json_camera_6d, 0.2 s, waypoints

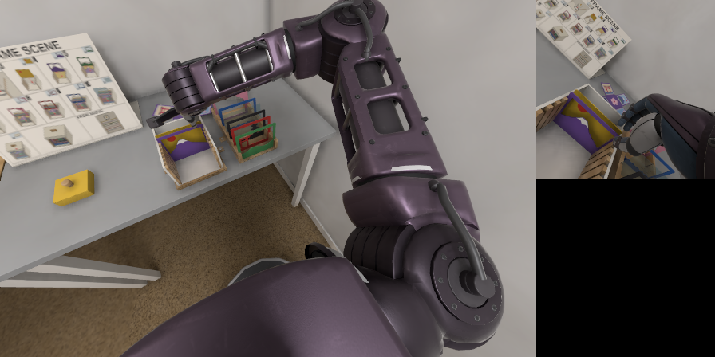R -210 -159 489, -9 36 93, -51 -82 27, 16, tips 13 25 104, 20 54 105, 6 54 106, -8 33 55, -18 33 50. Base. Camera 501, 0 -52 -85
{"arm": {"position": [-0.210, -0.159, 0.489], "rotation": [-0.858, 0.448, -0.251, -0.506, -0.820, 0.266], "gripper": 0.016, "thumb": [0.013, 0.025, 0.104], "index": [0.020, 0.054, 0.105], "middle": [0.006, 0.054, 0.106], "ring": [-0.008, 0.033, 0.055], "little": [-0.018, 0.033, 0.050]}, "base": [0.000, 0.000, 0.000]}

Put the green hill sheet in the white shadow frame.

{"arm": {"position": [-0.103, -0.166, 0.500], "rotation": [-0.854, 0.455, -0.253, -0.514, -0.815, 0.267], "gripper": 0.016, "thumb": [0.013, 0.026, 0.104], "index": [0.020, 0.054, 0.105], "middle": [0.006, 0.054, 0.105], "ring": [-0.008, 0.034, 0.055], "little": [-0.017, 0.033, 0.049]}, "base": [0.000, -0.001, 0.000]}
